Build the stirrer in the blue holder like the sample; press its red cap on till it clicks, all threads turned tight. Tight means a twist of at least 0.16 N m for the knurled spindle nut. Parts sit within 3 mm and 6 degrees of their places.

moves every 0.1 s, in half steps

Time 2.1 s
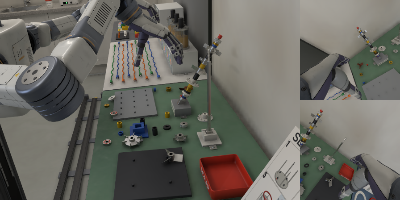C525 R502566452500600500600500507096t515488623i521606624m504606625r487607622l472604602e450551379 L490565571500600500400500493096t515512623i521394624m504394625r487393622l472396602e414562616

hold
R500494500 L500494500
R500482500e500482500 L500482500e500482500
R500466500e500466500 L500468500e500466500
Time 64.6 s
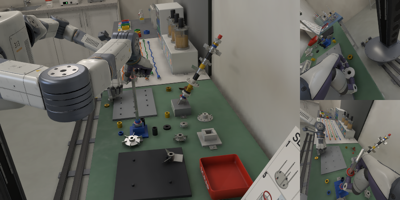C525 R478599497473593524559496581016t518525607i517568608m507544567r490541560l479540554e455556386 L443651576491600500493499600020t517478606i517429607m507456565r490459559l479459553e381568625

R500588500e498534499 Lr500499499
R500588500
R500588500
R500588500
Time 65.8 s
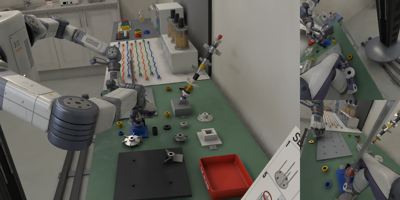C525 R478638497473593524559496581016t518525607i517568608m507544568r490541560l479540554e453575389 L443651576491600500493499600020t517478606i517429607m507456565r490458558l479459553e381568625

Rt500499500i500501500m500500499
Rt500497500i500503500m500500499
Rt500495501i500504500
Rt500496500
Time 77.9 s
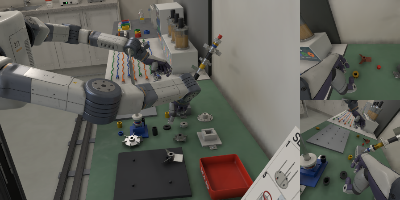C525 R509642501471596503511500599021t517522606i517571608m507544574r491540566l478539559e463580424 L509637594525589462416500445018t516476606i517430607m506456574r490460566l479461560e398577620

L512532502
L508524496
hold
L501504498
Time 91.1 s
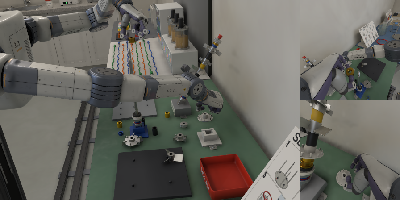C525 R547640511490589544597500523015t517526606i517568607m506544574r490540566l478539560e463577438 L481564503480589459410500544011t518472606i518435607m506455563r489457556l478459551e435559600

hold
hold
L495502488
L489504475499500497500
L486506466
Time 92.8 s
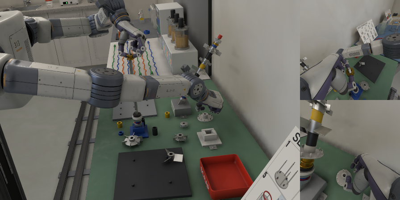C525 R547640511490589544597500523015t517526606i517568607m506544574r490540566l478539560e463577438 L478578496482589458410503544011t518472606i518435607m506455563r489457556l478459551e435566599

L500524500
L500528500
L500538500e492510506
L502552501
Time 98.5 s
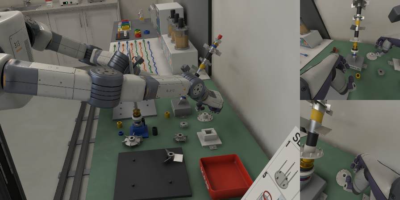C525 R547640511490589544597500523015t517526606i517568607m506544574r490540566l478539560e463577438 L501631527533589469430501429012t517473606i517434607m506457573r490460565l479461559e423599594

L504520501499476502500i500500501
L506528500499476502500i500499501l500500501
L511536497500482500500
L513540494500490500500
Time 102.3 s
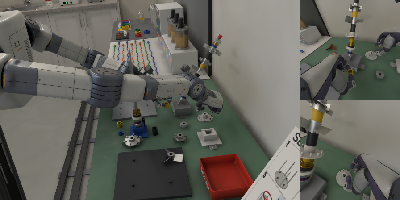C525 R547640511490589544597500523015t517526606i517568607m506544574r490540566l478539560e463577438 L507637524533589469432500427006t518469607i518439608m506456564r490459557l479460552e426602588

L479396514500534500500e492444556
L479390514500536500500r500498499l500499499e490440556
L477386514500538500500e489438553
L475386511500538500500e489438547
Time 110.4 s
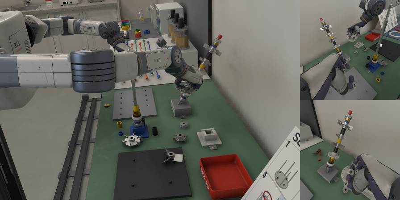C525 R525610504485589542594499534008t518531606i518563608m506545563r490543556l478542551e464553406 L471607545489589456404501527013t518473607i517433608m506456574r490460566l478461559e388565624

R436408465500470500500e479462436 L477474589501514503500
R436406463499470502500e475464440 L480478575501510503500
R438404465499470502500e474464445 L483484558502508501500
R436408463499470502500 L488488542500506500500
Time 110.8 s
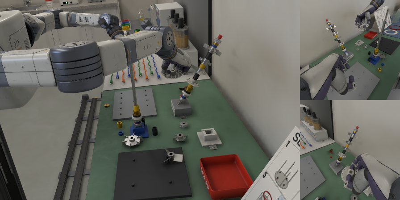C525 R512592496477589539586499551008t518531606i518563608m506545563r490543556l478542551e459545394 L467603560485589457406500534013t518473607i517433608m506456574r490460566l478461559e378557626

R438408465499470502500 L494492525
R436406465501470503500 L498496512500502500500
R439412468501472503500
R443418469500474500500e479476472
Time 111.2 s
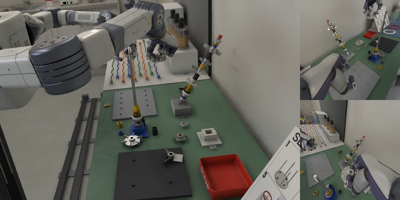C525 R500574489470589534574500567008t518531606i518563608m506545563r490543556l478542551e454541386 L466601564484589457406500535013t518473607i517433608m506456574r490460566l478461559e376556626

R447432481500478500500e485476482
R448450498499484502500e490480491
R452470512499490502500e496486499
R463486517e497486501
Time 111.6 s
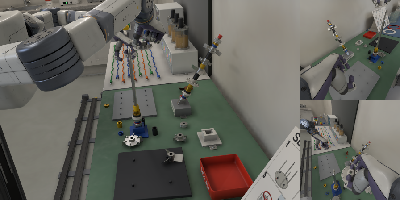C525 R489563488466589530566500575008t518531606i518563608m506545563r490543556l478542551e452537383 L466601564484589458406500535013t518473607i517433608m506456574r490460566l478461559e376556626

R478494516
hold
hold
hold
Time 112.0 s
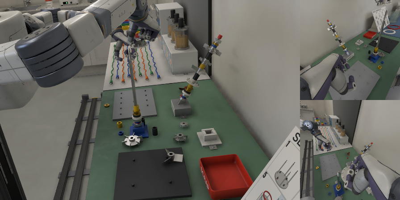C525 R486562490466589530566500575008t518531606i518563608m506545563r490543556l478542551e452536384 L466601564484589458406500535013t518473607i517433608m506456574r490460566l478461559e376556626

hold
R489502509
R477502520501502498500
R468504528
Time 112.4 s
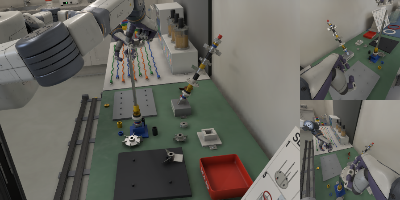C525 R483563492467590530566499575008t518531606i518563608m506545563r490543556l478542551e452535384 L466601564484589458406500535013t518473607i517433608m506456574r490460566l478461559e376556626

R468504528499504496500
R471506524
R474506521
R483510513
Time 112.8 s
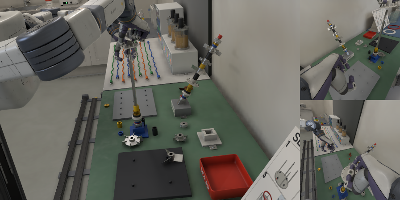C525 R478564497469590530567499574008t518531606i518563608m506545563r490543556l478542551e452533385 L466601564484589458406500535013t518473607i517433608m506456574r490460566l478461559e376556626

R494512506
R499514502
R500516500
R500518500
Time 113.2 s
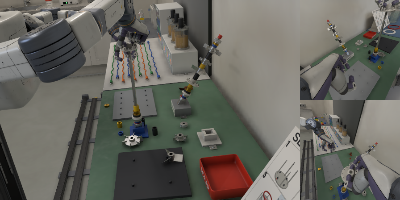C525 R478567497469590530567499574008t518531606i518563608m506545563r490543556l478542551e453534386 L466601564484589458406500535013t518473607i517433608m506456574r490460566l478461559e376556626

R500522500
R500530500
R500538500
R500534500e499508496
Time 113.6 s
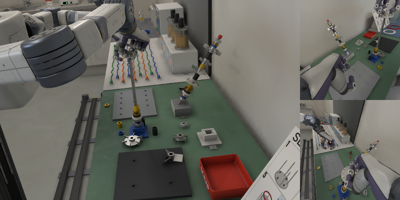C525 R478573497469590530567499574008t518531606i518563608m506545563r490543556l478542551e453537385 L466601564484589458406500535013t518473607i517433608m506456574r490460566l478461559e376556626

R500526500
R500516500
R500512500
R501510498
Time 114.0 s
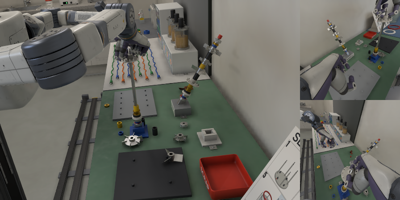C525 R478576497469590530567499574008t518531606i518563608m506545563r490543556l478542551e453538385 L466601564484589458406500535013t518473607i517433608m506456574r490460566l478461559e376556626

R501510498
R500512500
R500514500
R500526500
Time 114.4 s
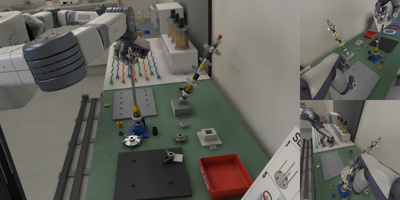C525 R478579497469590530567499574008t518531606i518563608m506545563r490543556l478542551e453539385 L466601564484589458406500535013t518473607i517433608m506456574r490460566l478461559e376556626

R500538500
R500556500
R500570500
R500584500e504530499
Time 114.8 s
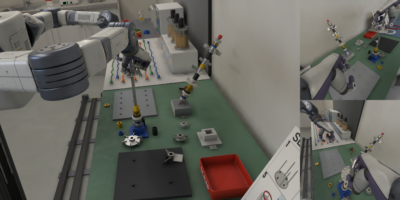C525 R478591497469590530567499574008t518531606i518563608m506545563r490543556l478542551e454544385 L466601564484589458406500535013t518473607i517433608m506456574r490460566l478461559e376556626

R500586500501502498500
R500586500
R498588499
R500584500
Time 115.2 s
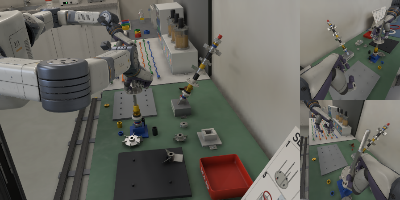C525 R478608497470590530568498574008t518531606i518563608m506545563r490543556l478542551e455551385 L466601564484589458406500535013t518473607i517433608m506456574r490460566l478461559e376556626

R500578500500498500500e505536510
R500560500500494500500
R500540500500488500500
R500522500500488500500
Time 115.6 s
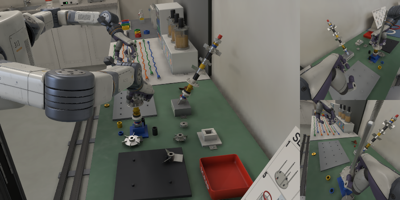C525 R477619497468590529564498577008t518531606i518563608m506545563r490543556l478542551e455558386 L466601564484589458406500535013t518473607i517433608m506456574r490460566l478461559e376556626

R502512501500490500500t500505498i501494497
R500506500500494500500t500502499i500498499
Rt500499500i500501500
Rt500496500i500503500
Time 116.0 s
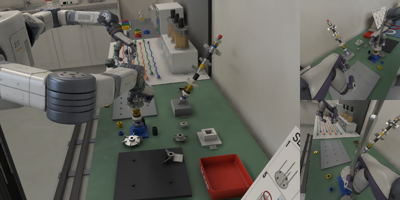C525 R477620497467590527561498579009t518530606i518564608m506545563r490543556l478542551e456559387 L466601564484589458406500535013t518473607i517433608m506456574r490460566l478461559e376556626

Rt500495501i500504500
hold
Rt500499500m500499504r500499502l500499501
Rm500500506r500498506l501498505
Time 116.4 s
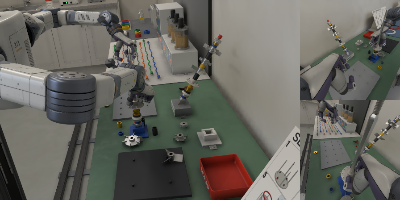C525 R477621497467590527561498579015t518526607i518567608m506544565r490543557l478541552e456559387 L466601564484589458406500535013t518473607i517433608m506456574r490460566l478461559e376556626

Rm500500506r500499504l500499503
Rm500500506r500498506l501499505
Rm500499505r500499505l500500503
Rm500499504r500498503l501500502
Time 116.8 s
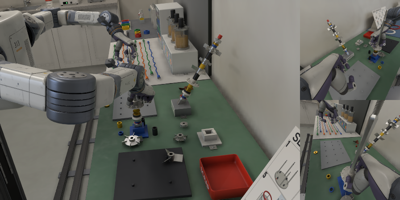C525 R477620497467590527561498579014t518526607i518567608m506544572r490540564l478540557e456559387 L466601564484589458406500535013t518473607i517433608m506456574r490460566l478461559e376556626

Rr500500502l500500502
hold
R505496497 L504504493500502500500
R511488491r500500501l501499501 L510508482500506500500
R520478483 L520516464500512500500
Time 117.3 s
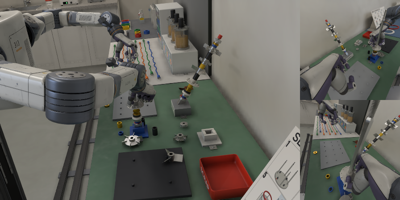C525 R479619496467590527561498579014t518526607i518567608m506543574r490540566l478539559e455559387 L467602562483589458407500538013t518473607i517433608m506456574r490460566l478461559e378557626

R529474476 L527522450500518500500
R537476464 L535530431500522500500
R546482450500504500500 L543536417500526500500
R546496435500508500500e479498468 L548540408500530500500
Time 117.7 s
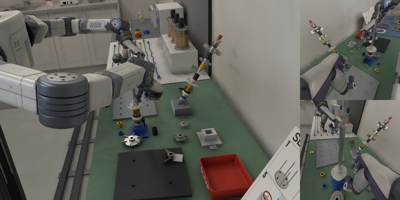C525 R486615488467590528562498578014t518526607i518567608m506543574r490540566l479539559e453559383 L474609548476589461415500552013t518473607i517433608m506456574r490460566l478461559e393568623

R548512423499512502500 L552542405502532501500e610558451
R547524414499514502500 L551542401500532500500
R547532406501518503500 L551542399500532500500
R548534404502518501500 L552544399500532500500
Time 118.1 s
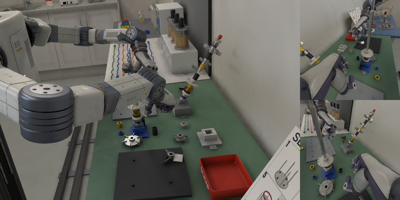C525 R496619471469590532570499572014t518526607i518567608m506543574r490540566l479539559e447561374 L484617528468589467429500570013t518473607i517433608m506456574r490460566l478461559e414580611

R550534405500518500500 L553542401501532498500
R549532407499518502500 L552544399501532498500
R547532408499518502500e476512477 L551542401501532498500
R542530417499516502500e477508480 L548542404500530500500
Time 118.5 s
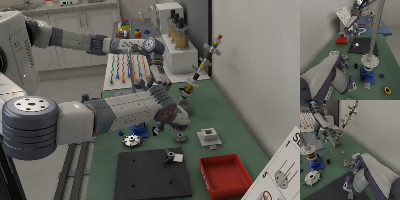C525 R505626453472589535578500563014t518526607i518567608m506543574r490540566l479539559e440565368 L494626509462589476446500584013t517473607i517433608m506456574r490460566l478461559e433587593

R536528428500512500500e483508486 L544540409500528500500
R527530448500510500500 L533542424500522500500
R515538467 L517546442501516498500
R504540487500504500500 L503546463501508498500
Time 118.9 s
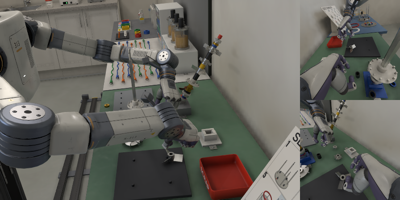C525 R510632443474589537581500558014t518526607i518567608m506543574r490540566l479539559e438567366 L499634495458589481459500591013t517473607i517433608m506456574r490460566l478461559e444590573

R498534499 L494538479
R496522505 L492524491
L495510496
L498502499
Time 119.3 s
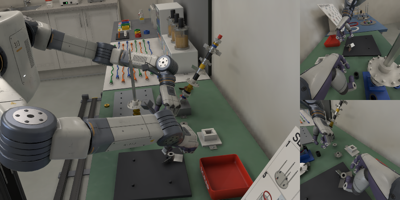C525 R509636443474589537582500557014t518526607i518567608m506543574r490540566l479539559e438570367 L498639493459589482459500591013t517473607i517433608m506456574r490460566l478461559e444592571

hold
hold
L490510497e498500506
L481522494
L475530492
